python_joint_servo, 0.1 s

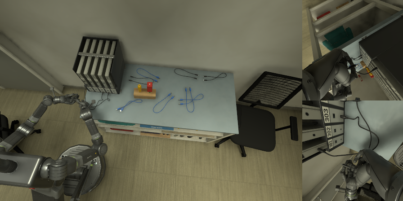R joints 36 26 -9 114 53 -82 144, 567 -148 123, 56 83 -5, 22 -21 -95, 19, tips 17 23 106, 17 70 107, 6 44 74, -10 40 66, -22 39 60. L joints 51 6 -36 80 68 -54 138, 610 -117 104, 30 -92 26, -15 23 96, 0, tips 18 -35 106, 19 -55 108, 7 -45 62, -10 -43 55, -22 -41 51. Torso joints 195. Base. Camera 152 -770 1354, 35 3 -93, 10 -99 1
right.servo_j([0.626, 0.457, -0.156, 1.986, 0.929, -1.439, 2.519])
right.gripper.move(0.019)
right.move_thumb(0.017, 0.023, 0.106)
right.move_index(0.017, 0.070, 0.107)
right.move_middle(0.006, 0.044, 0.074)
right.move_ring(-0.010, 0.040, 0.066)
right.move_little(-0.022, 0.039, 0.060)
left.servo_j([0.891, 0.108, -0.628, 1.402, 1.187, -0.937, 2.403])
left.gripper.move(0.000)
left.move_thumb(0.018, -0.035, 0.106)
left.move_index(0.019, -0.055, 0.108)
left.move_middle(0.007, -0.045, 0.062)
left.move_ring(-0.010, -0.043, 0.055)
left.move_little(-0.022, -0.041, 0.051)
torso.move(0.195)
base.move(0.000, 0.000, 0.000)

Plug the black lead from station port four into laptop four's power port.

right.servo_j([0.692, 0.448, -0.215, 1.902, 0.960, -1.507, 2.507])
right.move_thumb(0.018, 0.023, 0.106)
right.move_index(0.017, 0.071, 0.107)
right.move_little(-0.021, 0.039, 0.059)
left.servo_j([0.890, 0.109, -0.628, 1.403, 1.187, -0.938, 2.403])
left.move_thumb(0.019, -0.041, 0.104)
left.move_index(0.020, -0.048, 0.104)
left.move_ring(-0.010, -0.044, 0.055)
base.move(0.000, 0.000, 0.001)
